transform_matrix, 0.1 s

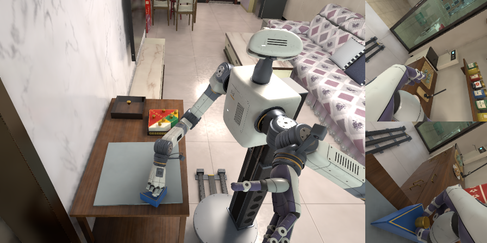R 505 54 77, 33 0 -94, 16 99 6, 9, tips 15 28 124, 16 60 125, 6 44 74, -10 38 59, -22 39 58. L 400 528 636, 99 11 -7, 13 -92 36, 96, tips 15 12 123, 21 -106 124, 4 -106 125, -13 -107 122, -28 -104 102. Base. Camera 611 708 1048, -25 -73 -63, -96 29 5
right matrix: -0.928 0.162 0.335 0.505 0.171 0.985 -0.002 0.054 -0.330 0.055 -0.942 0.077; gripper: 0.009; thumb: 0.015 0.028 0.124; index: 0.016 0.060 0.125; middle: 0.006 0.044 0.074; ring: -0.010 0.038 0.059; little: -0.022 0.039 0.058
left matrix: 0.028 0.131 0.991 0.400 0.364 -0.925 0.112 0.528 0.931 0.357 -0.073 0.636; gripper: 0.096; thumb: 0.015 0.012 0.123; index: 0.021 -0.106 0.124; middle: 0.004 -0.106 0.125; ring: -0.013 -0.107 0.122; little: -0.028 -0.104 0.102
base: 0.000 0.000 0.000

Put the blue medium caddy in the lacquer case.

right matrix: -0.928 0.162 0.335 0.505 0.171 0.985 -0.002 0.053 -0.330 0.056 -0.942 0.083; gripper: 0.000; thumb: 0.016 0.036 0.122; index: 0.017 0.051 0.122; middle: 0.006 0.044 0.073; little: -0.021 0.039 0.059
